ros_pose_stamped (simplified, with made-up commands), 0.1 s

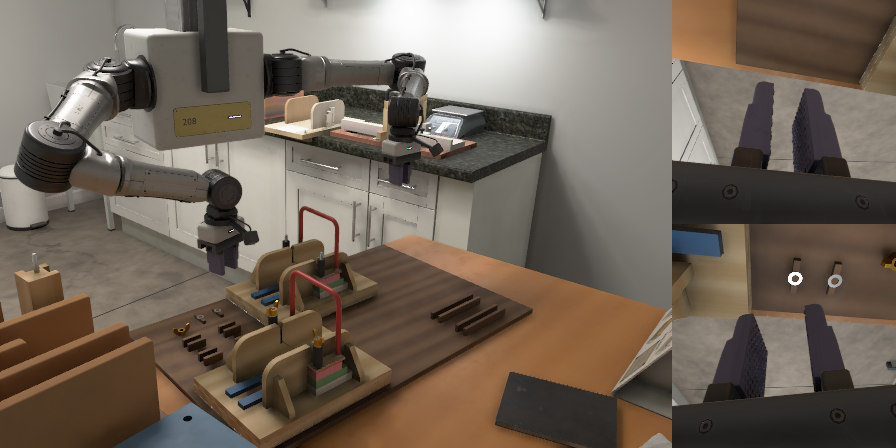R 375 -130 135, 0 1 -100, 35 -94 -1, 30. L 378 374 251, 0 0 -100, 9 -100 0, 18. Base. Camera 1475 -659 698, -74 56 -36, 60 80 3
right_pose: {position: {x: 0.3755, y: -0.1300, z: 0.1346}, orientation: {x: -0.984, y: -0.177, z: -0.001, w: 0.003}}
right_gripper: {position: 0.0304}
left_pose: {position: {x: 0.3781, y: 0.3744, z: 0.2505}, orientation: {x: -0.999, y: -0.045, z: 0.000, w: 0.002}}
left_gripper: {position: 0.0178}
base: {forward: 0.0000, left: 0.0000, turn_left: 0.000}

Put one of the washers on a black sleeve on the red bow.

right_pose: {position: {x: 0.3778, y: -0.1416, z: 0.0893}, orientation: {x: -0.998, y: -0.065, z: -0.001, w: 0.001}}
left_pose: {position: {x: 0.3777, y: 0.3746, z: 0.2505}, orientation: {x: -0.999, y: -0.045, z: 0.000, w: 0.002}}
base: {forward: 0.0001, left: 0.0000, turn_left: 0.000}
